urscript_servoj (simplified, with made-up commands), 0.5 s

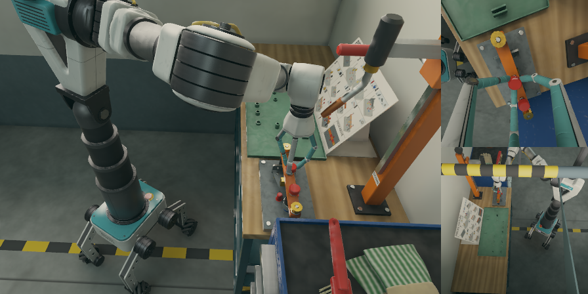R joints 61 122 -91 127 81 -62 120, 181 -640 907, -3 -8 -100, -35 -93 9, 24, tips 0 -17 198, 15 11 198, -18 9 199. Torso joints 400. Base. Camera -421 -735 1583, 60 34 -72, 51 -86 2
servoj([1.0700, 2.1238, -1.5873, 2.2164, 1.4134, -1.0855, 2.0881])
rq_move(219)
set_thumb([0.000, -0.017, 0.198])
set_index([0.015, 0.011, 0.198])
set_middle([-0.018, 0.009, 0.199])
set_torso([0.400])
set_base([0.000, 0.000, 0.0000])

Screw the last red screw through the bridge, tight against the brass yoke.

servoj([1.1129, 2.1246, -1.6173, 2.2136, 1.3998, -1.0990, 2.8435])
rq_move(221)
set_thumb([0.000, 0.008, 0.189])
set_index([-0.018, -0.010, 0.182])
set_middle([0.021, -0.013, 0.178])
set_base([0.000, 0.000, -0.0002])
